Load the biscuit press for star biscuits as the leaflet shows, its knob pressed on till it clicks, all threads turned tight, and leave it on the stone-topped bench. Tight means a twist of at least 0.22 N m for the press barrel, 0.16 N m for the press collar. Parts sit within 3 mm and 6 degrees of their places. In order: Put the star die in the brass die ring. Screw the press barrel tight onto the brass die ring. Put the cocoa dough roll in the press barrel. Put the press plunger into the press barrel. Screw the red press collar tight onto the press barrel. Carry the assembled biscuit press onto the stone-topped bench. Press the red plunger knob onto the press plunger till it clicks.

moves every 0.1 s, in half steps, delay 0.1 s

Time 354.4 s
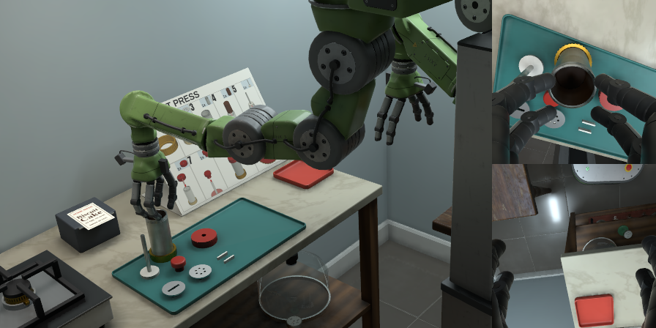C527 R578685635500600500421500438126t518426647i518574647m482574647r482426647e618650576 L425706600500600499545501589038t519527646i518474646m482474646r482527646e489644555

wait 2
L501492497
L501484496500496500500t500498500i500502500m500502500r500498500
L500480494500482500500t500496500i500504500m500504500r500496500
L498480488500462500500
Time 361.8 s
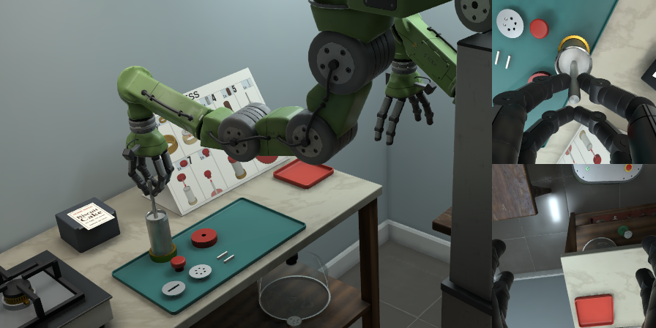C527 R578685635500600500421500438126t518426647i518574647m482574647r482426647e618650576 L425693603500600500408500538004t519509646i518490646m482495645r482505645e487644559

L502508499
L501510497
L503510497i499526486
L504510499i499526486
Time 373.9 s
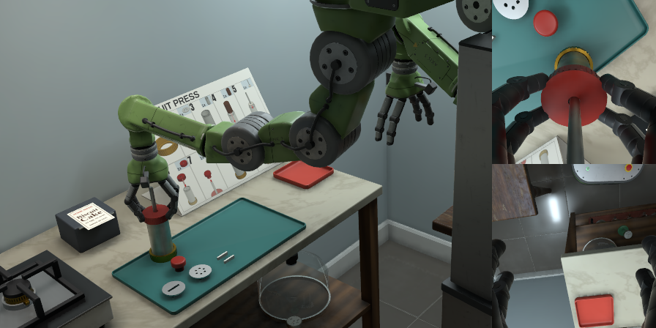C527 R578685635500600500421500438126t518426647i518574647m482574647r482426647e618650576 L424708600500600500400500506046t519531646i518469645m482469646r482531646e487647556

L504510499499610498500i502540483m502540483r502460483
L504510499499610498500i502540483m502540483r502460483
L504510499500610500500i502540483m502540483r502460483
L504508499500610500500i502540483m502540483r502460483
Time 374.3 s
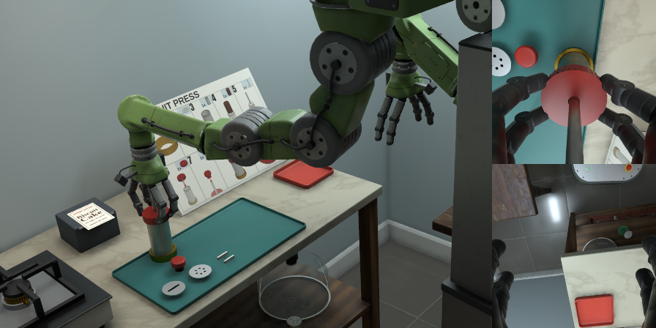C527 R578685635500600500421500438126t518426647i518574647m482574647r482426647e618650576 L424708600500600500433500574046t519531646i518469645m482469646r482531646e487645556

L504508499500610500500i502540483m502540483r502460483
L504508499499610498500i502540483m502540483r502460483
L504508499499610498500i502540483m502540483r502460483
L504508499499610498500i502540483m502540483r502460483e500482500
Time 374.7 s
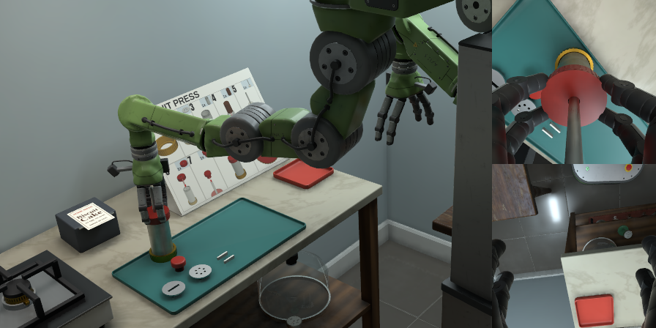C527 R578685635500600500421500438126t518426647i518574647m482574647r482426647e618650576 L424708600500600500504500600046t519531646i518469645m482469646r482531646e487643556

L504508499500610500500i502540483m502540483r502460483e500482500
L504508499500608500500i502540483m502540483r502460483e500486500
L504508499499588498500i502540483m502540483r502460483e500502500
L504508499499566498500i502540483m502540483r502460483e500508500
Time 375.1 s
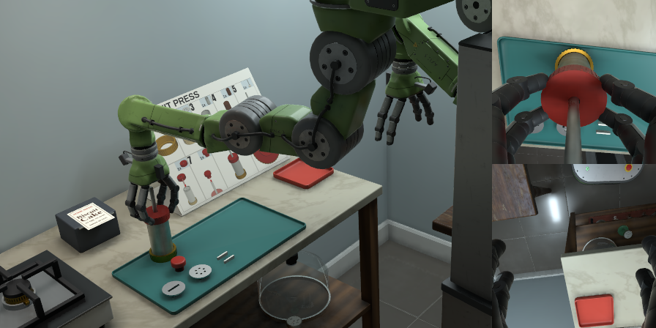C527 R578685635500600500421500438126t518426647i518574647m482574647r482426647e618650576 L424708600499600500571500570046t519531646i518469645m482469646r482531646e487639556

L504508499499536498500i502540483m502540483r502460483
Li502540483m502540483r502460483
Li502540483m502540483r502460483
L504508499500502500500i502540483m502540483r502460483
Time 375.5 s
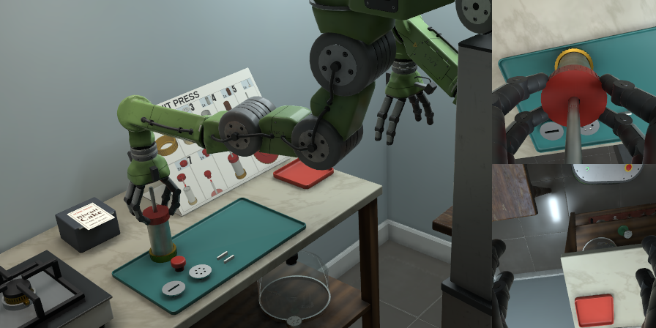C527 R578685635500600500421500438126t518426647i518574647m482574647r482426647e618650576 L424708600500600500585500553046t519531646i518469645m482469646r482531646e487639556

Li502540483m502540483r502460483
Li502540483m502540483r502460483
Lt499479494i502532489m502531489r502469489
L504502499t500493499i501511498m501511498r501489498
L504498499t500501500i500500501m500500501r500500501
L504496499t500501500i500499500m500499500r500501500
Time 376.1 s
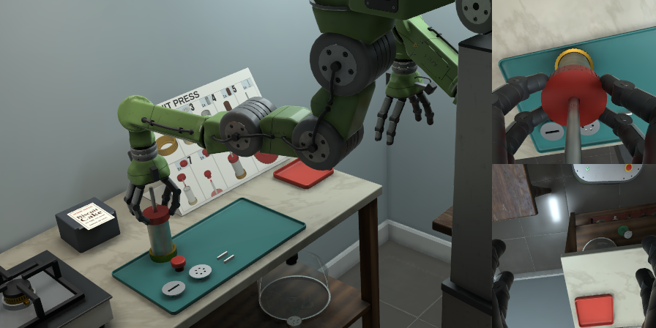C527 R578685635500600500421500438126t518426647i518574647m482574647r482426647e618650576 L424708600500600500585500552047t519531646i518468646m482468646r482532646e487640556

Lt500502500i500499500m500499500r500501500
Lt500502500i500499500m500499500r500502500
L504498499500496500500t500505500i500496500m500496500r500505500
L502498499500478500500t500505500i500495500m500495500r500505500
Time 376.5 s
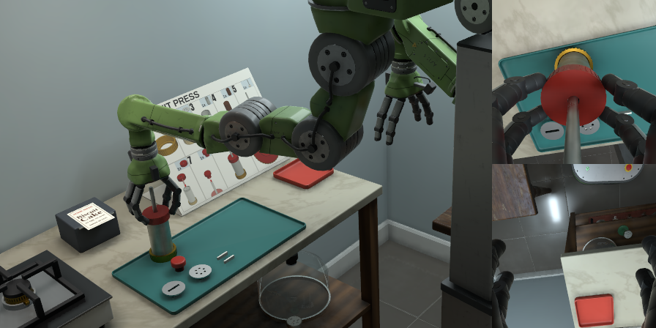C527 R577685635500600500421500438126t518426647i518574647m482574647r482426647e618650576 L424708600500600500585500552053t519534646i518465646m482466646r482534646e488640556

L502498499500456500500i500495500m500495500
L502498499500426500500i500498500m500497500
L502500499500404500500m500499500
L502498499500394500500
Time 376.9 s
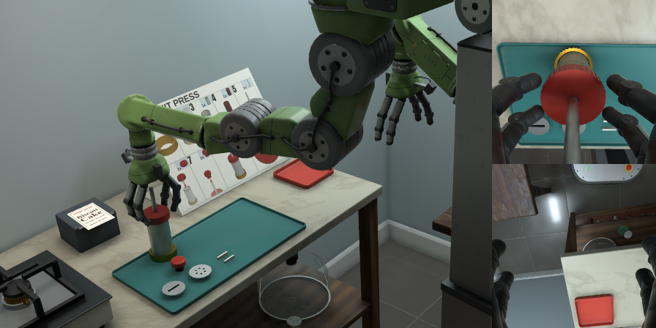C527 R578685635500600500421500438126t518426647i518574647m482574647r482426647e618650576 L424708600500600500566500575062t519539646i518461646m482461646r482539646e488641556

L502498499500392500500
L504498499500392500500
L503500497500392500500
L501498497500392500500
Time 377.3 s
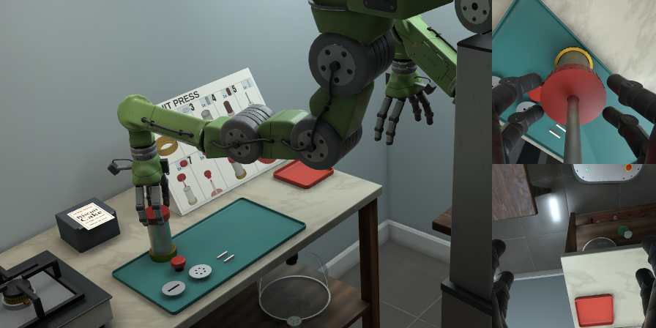C527 R578685635500600500421500438126t518426647i518574647m482574647r482426647e618650576 L424708600500600500496500600062t519539646i518461646m482461646r482539646e488644556

L502498499498392501500
L502498499498390501500
L502498499500392500500
L502498499500392500500
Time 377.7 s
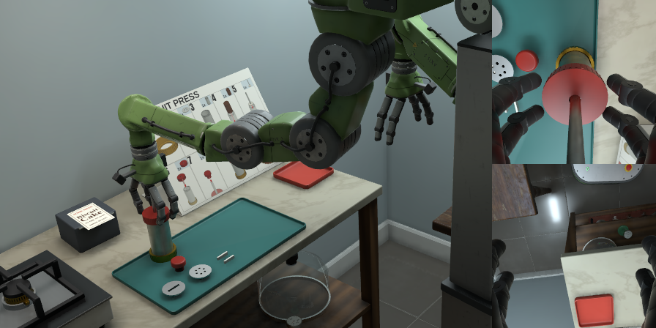C527 R578685635500600500421500438126t518426647i518574647m482574647r482426647e618650576 L424708600500600499427501568062t519539646i518461646m482461646r482539646e488647556

L502498499500392500500
L504500499500392500500
L502498499501390502500
L502498499500392500500
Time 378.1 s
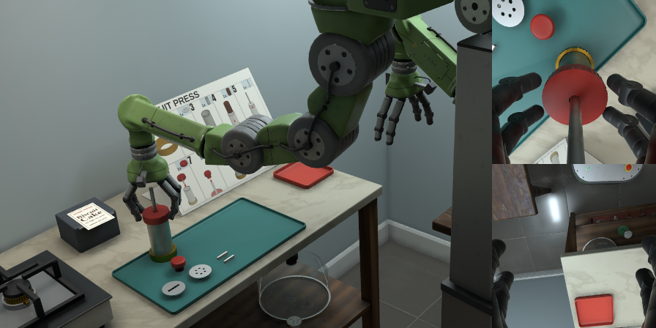C527 R578685635500600500421500438126t518426647i518574647m482574647r482426647e618650576 L424708600500600500400500498062t519539646i518461646m482461646r482539646e487650556

L502498499500392500500
L502498499500392500500
L502500499500392500500
L502498499500392500500
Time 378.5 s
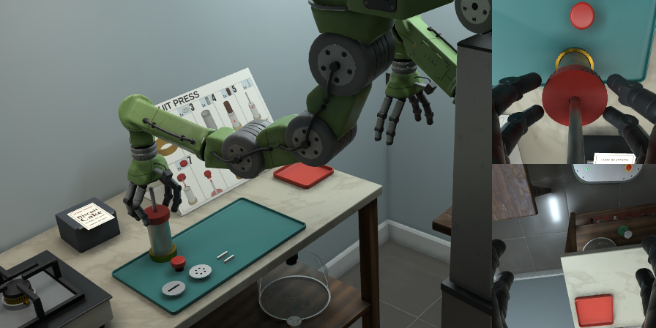C527 R578685635500600500421500438126t518426647i518574647m482574647r482426647e618650576 L424708600500600500431500428062t519539646i518461646m482461646r482539646e487652556

L501498497500392500500
L504498499500392500500
L504498499500392500500
L502498499500392500500
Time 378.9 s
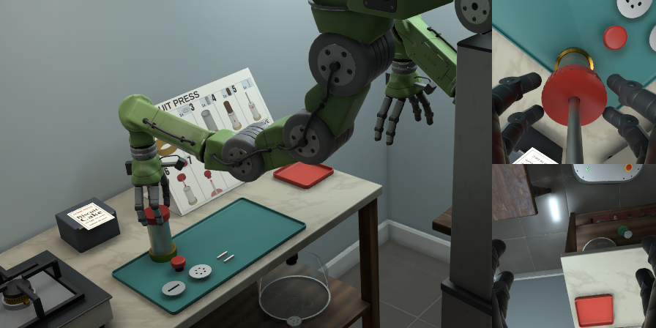C527 R578685635500600500421500438126t518426647i518574647m482574647r482426647e618650576 L424708600500600500500500400062t519539646i518461646m482461646r482539646e487654556

L501498497500392500500
L501500497500392500500
L502498499500394500500t499497500i500503500m500503500r500497500
L502498499500414500500t499492500i500508500m500508500r500492500
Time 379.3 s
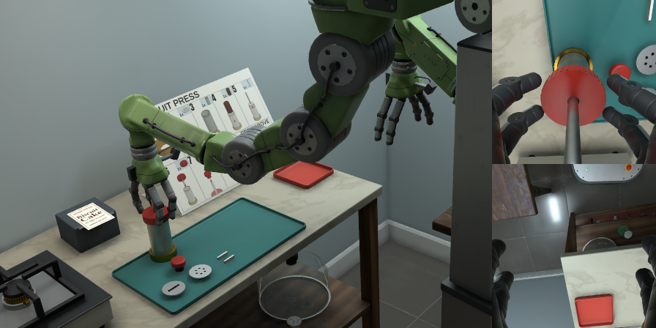C527 R578685635500600500421500438126t518426647i518574647m482574647r482426647e618650576 L424708600500600500570500429062t519539646i518461646m482461646r482539646e487655556

L504498499500436500500
L504498499501466502500t500493500i500511499m500512499r500489499
L502498499501488502500t500483496i500525493m500526493r500475493
Lt500473491i500539485m500540485r500461485
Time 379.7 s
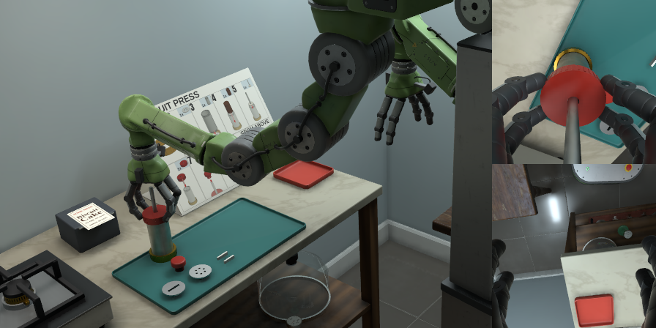C527 R578685635500600500421500438126t518426647i518574647m482574647r482426647e618650576 L424708600500600500595500469050t518533646i518466646m482466646r482533646e487656556

Lt500471489i500541483m500541482r500459482
L504508499500500500500m500540483r500460483
L504516499500504500500t500473490i500539484
L504516499500522500500
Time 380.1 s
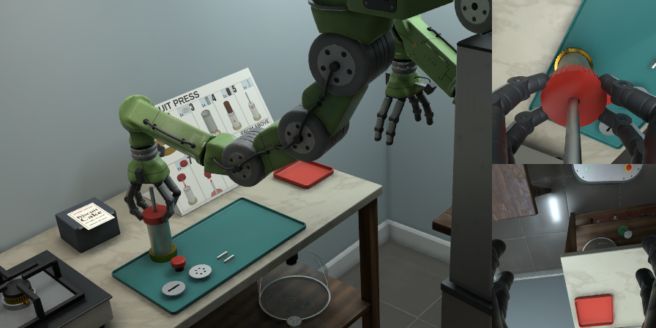C527 R578685635500600500421500438126t518426647i518574647m482574647r482426647e618650576 L424708600500600500595500470045t519530646i518469646m482469646r482531646e487656556

L502516499499546498500
L502516499499576498500
L502516499499600498500
L504516499498612501500
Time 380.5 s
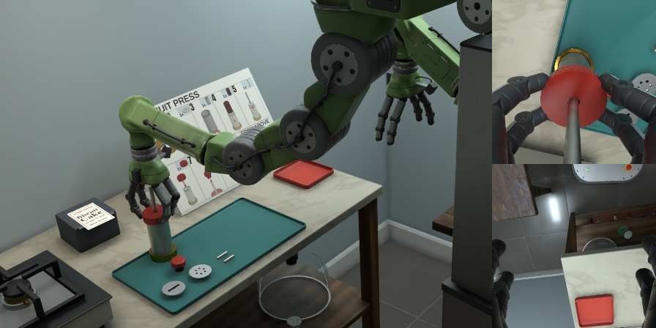C527 R578685635500600500421500438126t518426647i518574647m482574647r482426647e618650576 L424708600500600500582500443045t520530645i518469646m482469646r482531645e487656556

L504516499498614501500
L504516499499614498500
L504514499499614498500e502488499
L504514499499614498500
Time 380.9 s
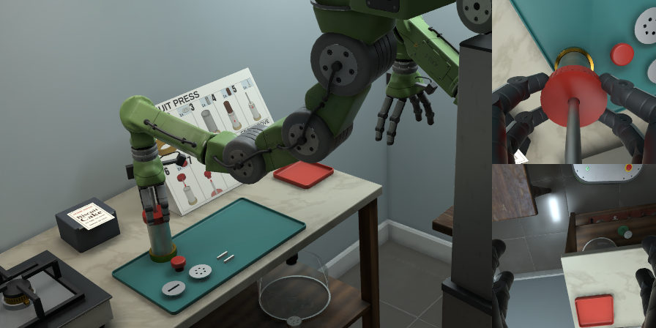C527 R578685635500600500421500438126t518426647i518574647m482574647r482426647e618650576 L424708600499600500517500402045t520530645i518469646m482469646r482531645e487655556

L504516499500614500500
L504514499500614500500
L504514501497614499500
L504514501497612499500
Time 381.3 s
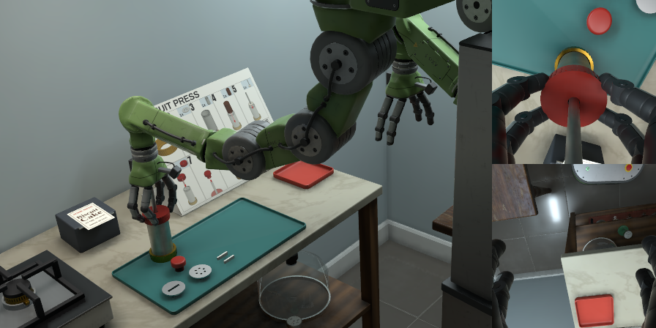C527 R578685635500600500421500438126t518426647i518574647m482574647r482426647e618650576 L424709600499600501441500419045t520530645i518469646m482469646r482531645e487652556

L504514499499614498500
L504514499500614500500
L504514499500614500500t498474491i501539484m501539484r501461484
L504514499500614500500i501539484m501539484r501461484
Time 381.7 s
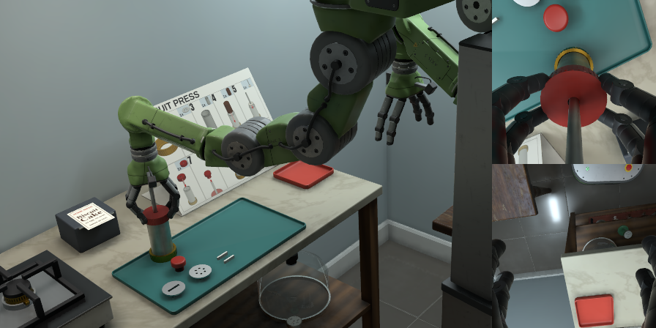C527 R578685635500600500421500438126t518426647i518574647m482574647r482426647e618650576 L424709600500600500401500485045t520530645i518469646m482469646r482531645e487650556

L504514499499614498500i501539484m501539484r501461484
L504514499497614499500i501539484m501539484r501461484
L504514499500614500500i502539484m502539484r502461484
L504514499500616500500i502539484m502539484r502461484
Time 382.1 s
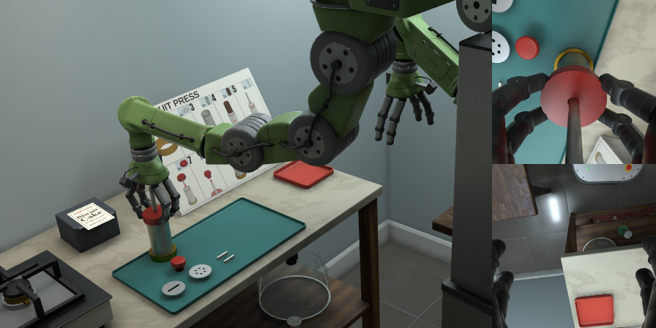C527 R578685635500600500421500438126t518426647i518574647m482574647r482426647e618650576 L424709600500600500420500560045t519530645i518469646m482469646r482531645e487648556

L504514499500614500500i502539484m502539484r502461484
L504514499499614498500i502539484m502540484r502461484
L504514499499614498500i502539484m502540484r502461484e502484499
L504512499499614498500i502539484m502540484r502461484
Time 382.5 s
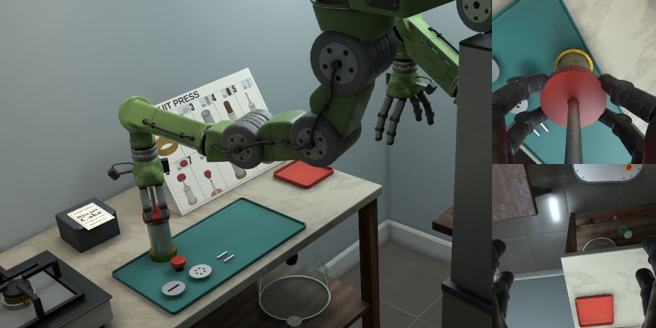C527 R578685635500600500421500438126t518426647i518574647m482574647r482426647e618650576 L424709600500600500488500599045t519530646i518469646m482469646r482531645e487646556

L504512499500614500500i502539484m502540484r502461484
L504512499500614500500i502539484m502540484r502461484
L504512499499610498500i502539484m502540484r502461484
L504512499499592498500i502539484m502540484r502461484
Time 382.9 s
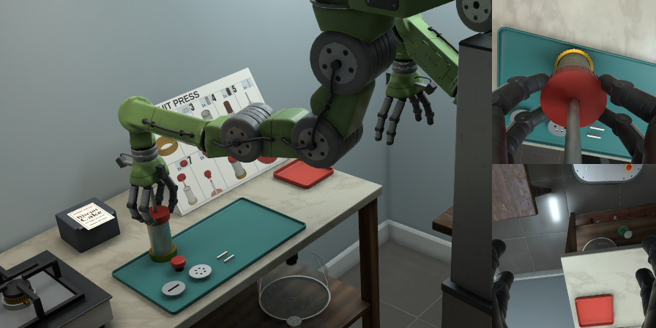C527 R578685635500600500421500438126t518426647i518574647m482574647r482426647e618650576 L424709600499600500563500578045t519530646i518469646m482469646r482531645e487643556

L504512499499568498500i502539484m502540484r502461484
L504512499500538500500i502539484m502540484r502461484
Li502539484m502540484r502461484
Li502539484m502540484r502461484
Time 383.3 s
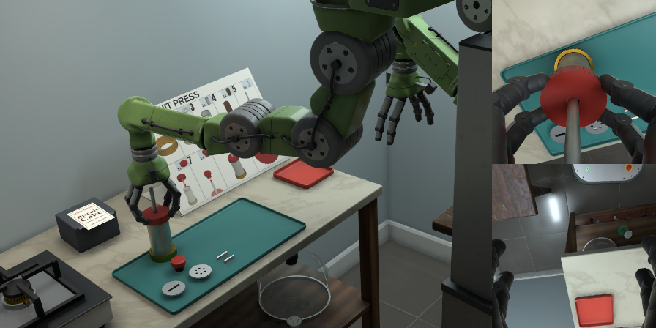C527 R578685635500600500421500438126t518426647i518574647m482574647r482426647e618650576 L424709600500600500592500538045t519530646i518469646m482469646r482531645e487641556

Li502539484m502540484r502461484
Lt499480494i502531490m502531490r502469490
L504504499t500493498i501511498m501511498r501489498
L504496499t500501500i500500501m500500501r500500501
L504496499t500501500i500499500m500499500r500501500
L504496499t500501500i500499500m500499500r500501500
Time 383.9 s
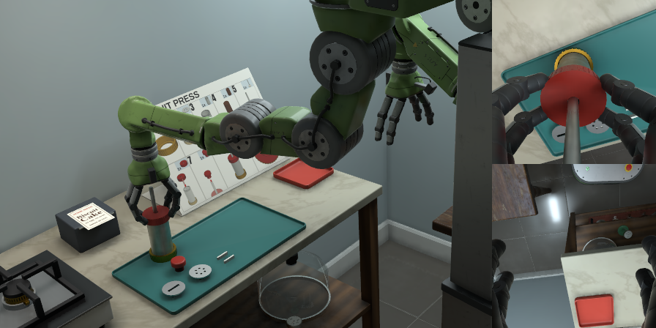C527 R578685635500600500421500438126t518426647i518574647m482574647r482426647e618650576 L424709600500600500593500537047t519531646i518468646m482468646r482532646e487641556

Lt500502500i500499500m500499500r500501500
L504496499500498500500t500505500i500496500m500496500r500505500
L502498499500480500500t499507501i500495500m500495500r500506500
L502498499500454500500t499505501i500495500m500495500
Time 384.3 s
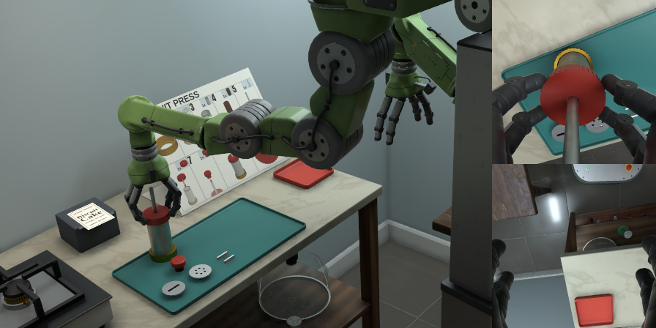C527 R578685635500600500421500438126t518426647i518574647m482574647r482426647e618650576 L424708600500600500593500538053t519534646i518465646m482465647r482534646e488641556

L502498499500426500500i500497500m500498500
L501498497500404500500i500499500
L501500497500394500500
L501500497500392500500
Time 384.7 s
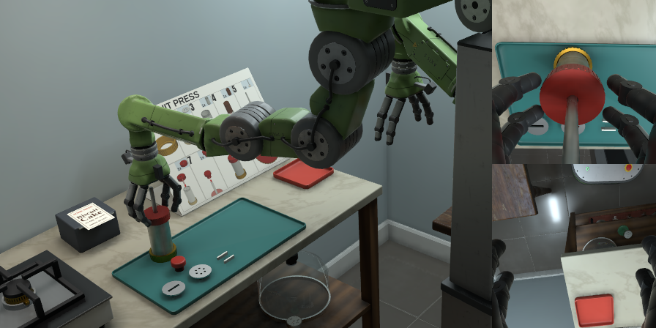C527 R578685635500600500421500438126t518426647i518574647m482574647r482426647e618650576 L424708600500600500565500576063t518539647i518461646m482461647r482539646e488642556

L502498499500390500500
L502498499500390500500
L504498499500392500500
L502498499498392501500
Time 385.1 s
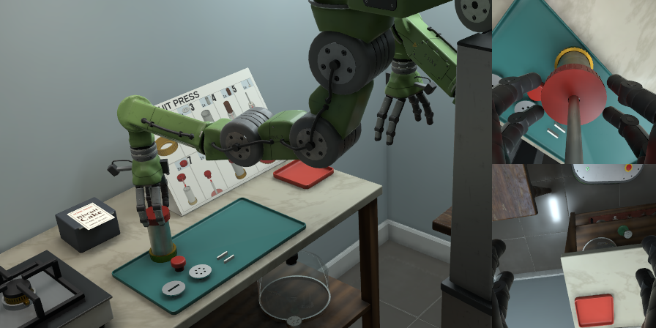C527 R578685635500600500421500438126t518426647i518574647m482574647r482426647e618650576 L424708600501600500492500600063t518539647i518461646m482461647r482539646e487645556

L502498499498390501500
L502498499501390502500
L504500499500390500500
L504500499500392500500
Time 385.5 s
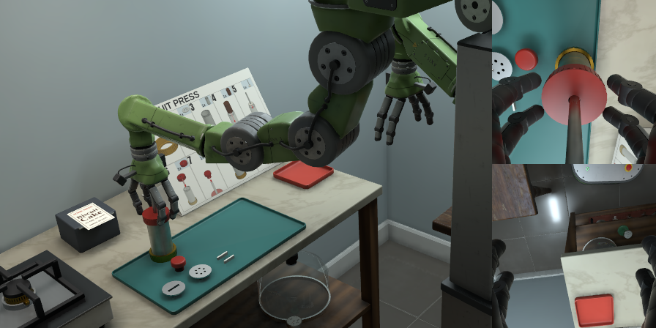C527 R578685635500600500421500438126t518426647i518574647m482574647r482426647e618650576 L424708600500600500424500565063t518539647i518461646m482461647r482539646e488648556

L502498499500392500500
L502498499500392500500
L502498499500392500500
L502498499500394500500t500497500i500503500m500503500r500497500
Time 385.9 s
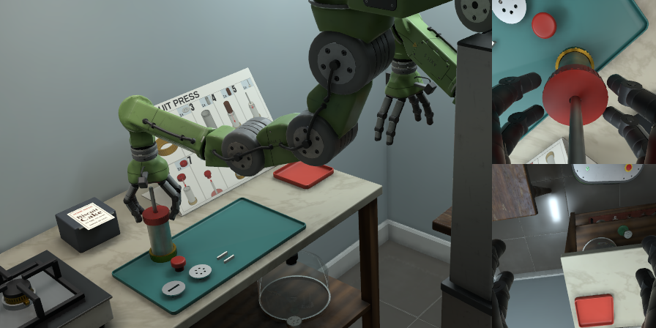C527 R578685635500600500421500438126t518426647i518574647m482574647r482426647e618650576 L424708600500600500400500493063t518539647i518461646m482461647r482539646e487651556

L502498499500412500500t500491500i500508500m500508500r500492500
L502498499500436500500t500488500i500512500m500512500r500488500
L502498499500466500500t500496499i500506499m500506499r500494499
L504498499500488500500t500488497i500518496m500519496r500483496
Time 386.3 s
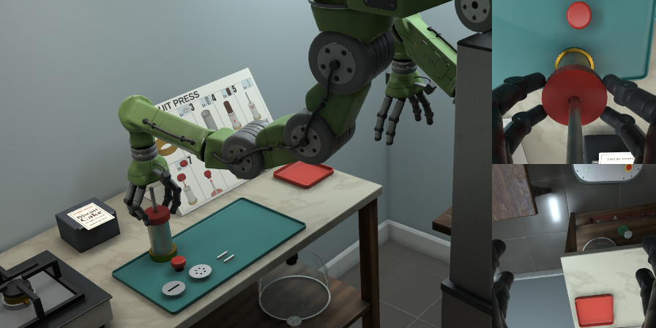C527 R578685635500600500421500438126t518426647i518574647m482574647r482426647e618650576 L424708600500600500423500436052t518534647i518466647m482466647r482533646e487652556

Lt500476492i500533488m500534488r500468489
L502500499t500470489i500541483m500541483r500460484
L501506497i500539484r500461484
L501514497
